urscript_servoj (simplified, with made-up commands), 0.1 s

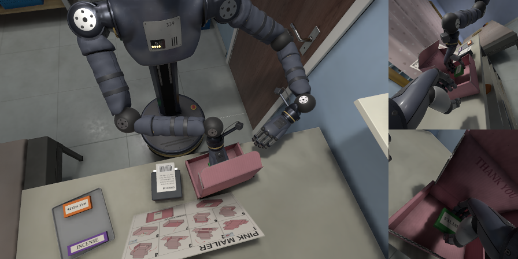R joints 51 -2 -71 79 14 -83 65, 552 115 897, 0 0 -100, 100 9 0, 49, tips 15 13 124, 21 78 126, 4 78 125, -13 77 122, -28 74 109. L joints 14 59 -18 93 113 -62 -70, 491 297 943, 14 -35 -93, -36 86 -37, 25, tips 15 -27 124, 21 -67 125, 4 -67 125, -12 -67 121, -27 -69 109. Torso joints 759. Base. Camera 699 -70 1739, -37 14 -92, 27 96 4
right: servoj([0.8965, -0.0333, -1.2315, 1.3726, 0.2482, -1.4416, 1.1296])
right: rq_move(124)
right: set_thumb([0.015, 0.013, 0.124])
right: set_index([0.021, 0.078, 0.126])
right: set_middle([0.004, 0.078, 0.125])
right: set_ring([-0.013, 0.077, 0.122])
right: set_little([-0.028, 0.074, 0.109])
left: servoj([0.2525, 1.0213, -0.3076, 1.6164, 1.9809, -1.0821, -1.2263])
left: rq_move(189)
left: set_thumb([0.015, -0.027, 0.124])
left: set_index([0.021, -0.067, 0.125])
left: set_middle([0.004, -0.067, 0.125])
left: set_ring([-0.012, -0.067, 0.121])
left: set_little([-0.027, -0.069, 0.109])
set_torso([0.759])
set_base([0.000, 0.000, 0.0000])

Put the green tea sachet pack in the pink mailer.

right: servoj([0.9084, -0.0292, -1.3201, 1.2816, 0.2693, -1.3248, 1.1925])
right: rq_move(163)
right: set_thumb([0.015, 0.025, 0.123])
right: set_index([0.021, 0.071, 0.125])
right: set_middle([0.004, 0.074, 0.125])
right: set_ring([-0.013, 0.076, 0.122])
left: servoj([0.2526, 1.0199, -0.3081, 1.6139, 1.9812, -1.0828, -1.2285])
left: set_ring([-0.012, -0.068, 0.121])
left: set_little([-0.027, -0.070, 0.109])
set_base([0.000, 0.000, -0.0002])
